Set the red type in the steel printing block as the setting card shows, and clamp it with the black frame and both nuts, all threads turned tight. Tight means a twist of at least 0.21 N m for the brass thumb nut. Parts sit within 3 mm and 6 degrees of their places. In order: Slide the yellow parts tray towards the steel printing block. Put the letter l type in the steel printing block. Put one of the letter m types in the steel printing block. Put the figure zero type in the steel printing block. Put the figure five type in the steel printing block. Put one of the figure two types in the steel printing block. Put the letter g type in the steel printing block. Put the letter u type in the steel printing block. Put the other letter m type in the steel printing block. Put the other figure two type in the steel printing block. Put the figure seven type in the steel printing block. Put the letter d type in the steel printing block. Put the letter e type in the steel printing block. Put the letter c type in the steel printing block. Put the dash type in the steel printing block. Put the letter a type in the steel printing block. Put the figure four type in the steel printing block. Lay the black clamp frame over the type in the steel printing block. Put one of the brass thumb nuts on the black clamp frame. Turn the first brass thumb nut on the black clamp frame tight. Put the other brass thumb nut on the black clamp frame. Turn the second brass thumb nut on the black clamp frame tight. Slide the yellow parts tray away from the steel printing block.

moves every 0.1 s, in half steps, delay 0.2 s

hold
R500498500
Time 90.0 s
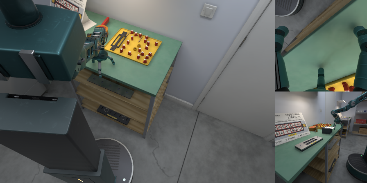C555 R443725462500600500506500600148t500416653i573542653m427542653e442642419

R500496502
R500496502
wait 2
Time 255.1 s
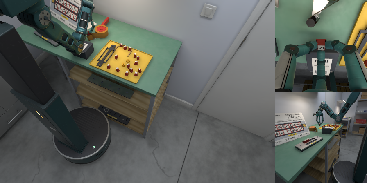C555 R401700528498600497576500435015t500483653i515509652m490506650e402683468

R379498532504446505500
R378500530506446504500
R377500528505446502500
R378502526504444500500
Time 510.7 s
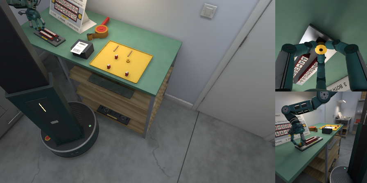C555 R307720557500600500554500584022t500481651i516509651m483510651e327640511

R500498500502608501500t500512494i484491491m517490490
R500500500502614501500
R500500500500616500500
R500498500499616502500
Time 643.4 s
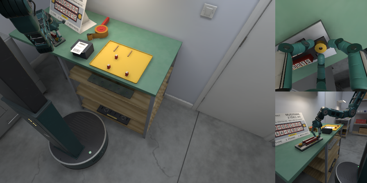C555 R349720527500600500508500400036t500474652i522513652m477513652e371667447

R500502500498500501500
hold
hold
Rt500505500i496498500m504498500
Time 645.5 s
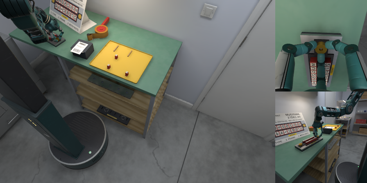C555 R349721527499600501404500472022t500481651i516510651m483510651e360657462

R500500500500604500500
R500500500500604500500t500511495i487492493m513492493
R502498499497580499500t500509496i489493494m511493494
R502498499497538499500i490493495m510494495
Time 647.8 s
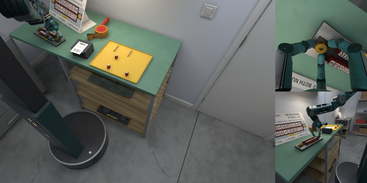C555 R349721527499600499406500534036t500474652i523513652m478513652e357646475

R501500497500396500500
R500500500500396500500
R500502500500396500500
R500500500502404499500
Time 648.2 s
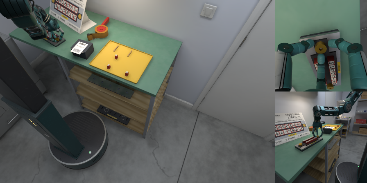C555 R349720527499600499410499457037t500473652i523513652m477513653e361659460

R499500498502442499500
R499502498502480499500
hold
hold
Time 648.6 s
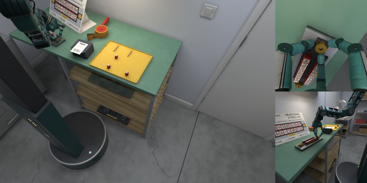C555 R349720527501600500438500421037t500473652i523513652m477513653e365664453

hold
hold
hold
hold
R499500503498500501500
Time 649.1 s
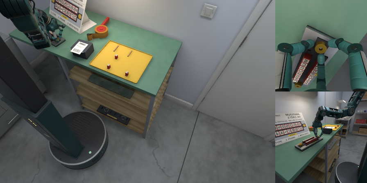C555 R349720527500600500438500421037t500473652i523513652m477513653e365664453

hold
hold
R500500500
Rt500504501i496498501m505497500
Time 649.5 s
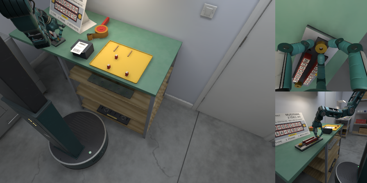C555 R349720527500600499438499421037t500473652i523513652m477513653e365664453

Rt500510501i491495501m510494500
Rt500506500i495497500m502499499
Rt500507497i491495496m510494496
Rt500514493i482490489m519489489
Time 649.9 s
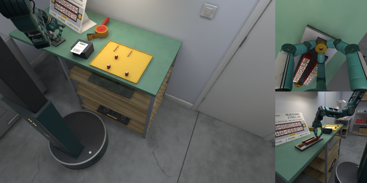C555 R349720527500600500438500421025t500479653i518511653m482510653e365664453

R500500500t500521488i473485482m528484482
R500500500500526500500t500521488i473485482
R500500500500574500500t500521489
R500500500500604500500
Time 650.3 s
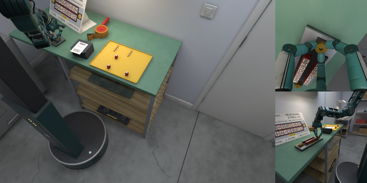C555 R349721527500600499432499426022t500481652i517510652m484509652e364663454

R500500500500614500500
R499498498499616498500
R500498500499616498500
R500498500498590501500
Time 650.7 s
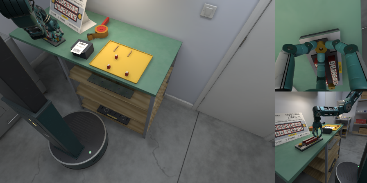C555 R349721527500600500401500511021t500481652i516509652m484509652e358653468

R501498497498544501500
Ri474485483m523486484
hold
R500498496500500500500
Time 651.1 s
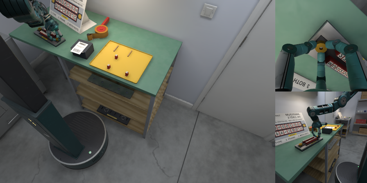C555 R349721528500600500408500539021t500480652i517510652m486508651e357645476

hold
hold
Rt500511495i486491493m513492493
Rt500501500i499500500m500500501
Rt500499500i501500500m499500500
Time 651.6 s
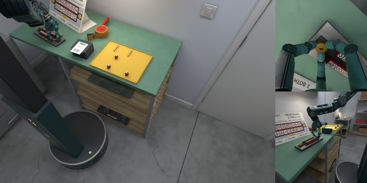C555 R349721528500600500408500539022t500480652i517510652m485508652e357644476

Rt500498499m500500499
R499500498t500498499i501501499m500500498
Rt500497500i502501500m500500499
Rt500496500i504502500m495503499
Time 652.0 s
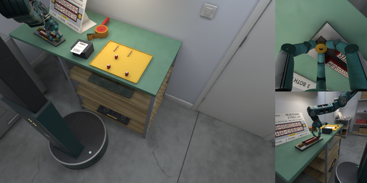C555 R349720527500600500408500540027t500478652i519511652m482510652e357645476

Rt500497501m494503500
Ri503502500
Rm498501501
hold
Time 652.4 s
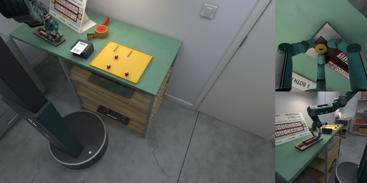C555 R349720527500600500408500540037t500474653i523513652m476514652e357645476

R500500500500498500500
hold
R500500500500498500500
hold
hold
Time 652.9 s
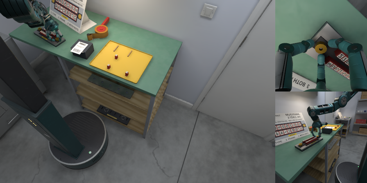C555 R349720527500600500408500539037t500474653i523513652m476514653e357645475

Rt500506500i496498500m505497500
Rt500511500i491495500m510494500
Rt500503499i496498499m504498499
Rt500509495i488493494m512493493
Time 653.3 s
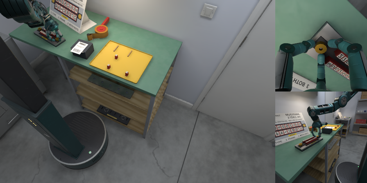C555 R349720527500600500408500538025t500480653i518511652m482511653e357645475

Rt500517491i480489488m520488487
R500500500t500521488i476486484m525485483
R500498500500504500500t500520489m524486484
R500498500500514500500
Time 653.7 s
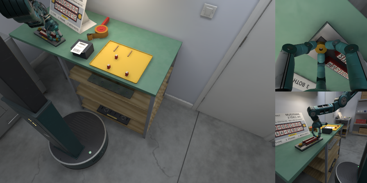C555 R349721527500600500408500538022t500481651i516509651m483510651e357645475

R500498500500520500500t500519490i477487486
R500498500500520500500
R500498500500522500500
R500498500500522500500
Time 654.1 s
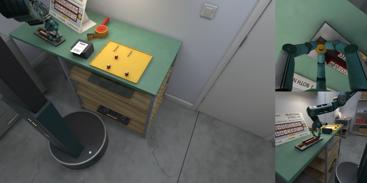C555 R349721527500600500413500549021t500481651i516509651m484509651e357642478

R500498500500518500500
hold
hold
hold
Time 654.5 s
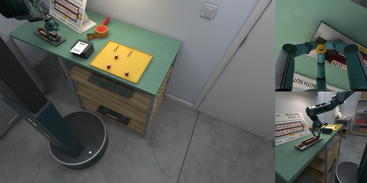C555 R349721527500600500419500559021t500481651i516509651m484509651e357639480

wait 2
R500496500
hold
Ri478486485m523485485
hold
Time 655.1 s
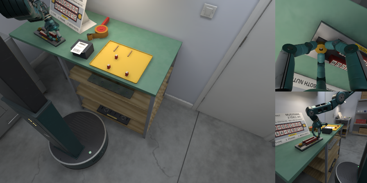C555 R349721527500600500419500559021t500481651i516509651m484510651e357639480

Rm523485485
Rt500510496i488493494m512492494
Rt500499500i499500500m501500500
Ri501500500m499500500
Rt500499500i501501500m499501500
R500498500t500499499i501501499m499501499
Rt500498499i501501499m498501499
hold
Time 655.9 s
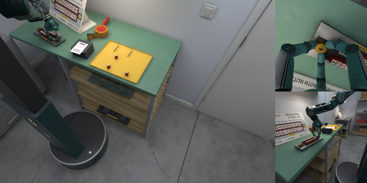C555 R349720527500600500419500559026t500479652i518511651m482511652e357639480

hold
Rt500499501i502501501m499501501
Rt500498501i503502501m498501501
Rt500498501i503502501m498501501
Rt500498501i502501501m498501501
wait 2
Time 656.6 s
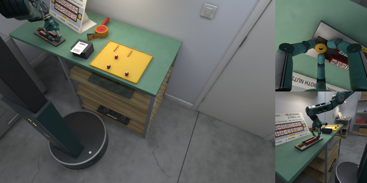C555 R349720527500600500420500559035t500474652i522513652m478513652e357639480

R500500500500478500500t500499500i501500500
R500500500500458500500
R501500497500470500500
R501500497500490500500
R500500500
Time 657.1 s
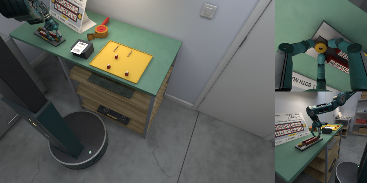C555 R349720527500600500410500544036t500473652i523513652m478513652e357644476

hold
Rt500503500i498499500m502499500
Rt500508500i493496500m507496500
R500500500t500506500i495497500m505497500
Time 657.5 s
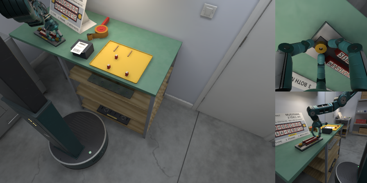C555 R349720527500600499409500542036t500473652i523513652m478513652e357644476

Rt500506498i492496497m508495497
Rt500513494i485491492m516491491
Rt500519490i478487486m523487485
R500500500i479488487
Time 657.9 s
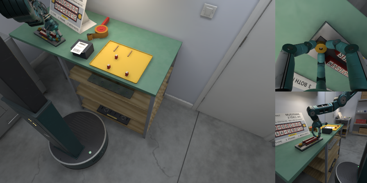C555 R349720527500600500409500542024t500480652i517510651m483510652e357644476

R500498500500510500500t500515493i482490490m519489489
R500498500500520500500t500517492i480488488m521488487
R500498500500524500500t500515492i482489489m520488488
R500498500500524500500t500517491i480488488m521488487
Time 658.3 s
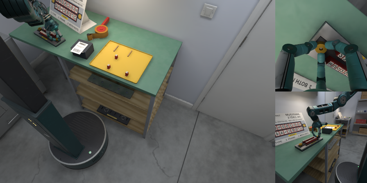C555 R349720527500600499413500549021t500481651i516509651m484509651e357642478

R500498500500524500500t500519490i478487486m524486485
R500498500500524500500t500520490i477486485m525486484
R500498500500516500500
hold
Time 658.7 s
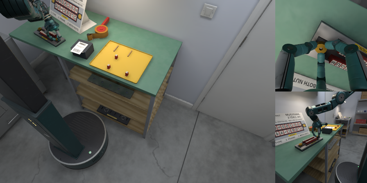C555 R349720527500600499421500561021t500481651i516509651m484509651e357637482

hold
Rt500515492i482489489m519489489
Rt500505498i493496497m507496497
Rt500499500i501500500m499500500
Rt500499500
Rt500499500i501501500m499501500
Rt500498500i501501500m498501500
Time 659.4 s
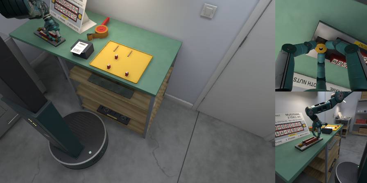C555 R349720527500600500424500565026t500479652i518510651m482510652e357636482

Ri502501500
Rt500498499
Rt500499500m498501500
Rt500498500i502501500m498501500
Rt500498501i502501501m498501501
Ri502501501m498501501
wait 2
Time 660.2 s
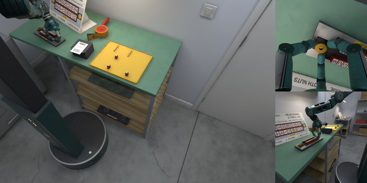C555 R349720527500600499424500565035t500474652i522513652m478513653e357636483

R500498500500492500500t500495500i505503500m495503500
R500496500500482500500t500489500i510506500m490506500
R499496498501476502500t500485500i514508500m486508500
R499498498500476500500t500483500i515509500m485509500
R500498500502478499500t500483500i516509500m484509500
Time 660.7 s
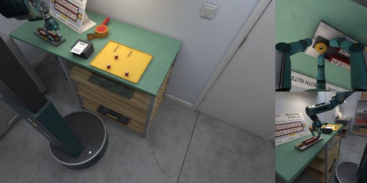C555 R349720527500600499417500556056t500463653i531518653m469518653e357641479

R501496502502478499500t500483500i516509500m484509500
R502498499500478500500t500483500i516509500m484509500
R500496500500478500500t500483500i516509500m484509500
R500496500500478500500t500485500i516509500m485509500
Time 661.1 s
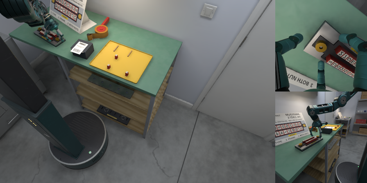C555 R349719527500600500409500541100t500441653i550529653m450529653e357645475

R500496500500478500500t500483499i515509499m485509499
R499498498500478500500t500487500i512507499m488507499
R500498500500476500500t500492500
R500496500500472500500t500496500
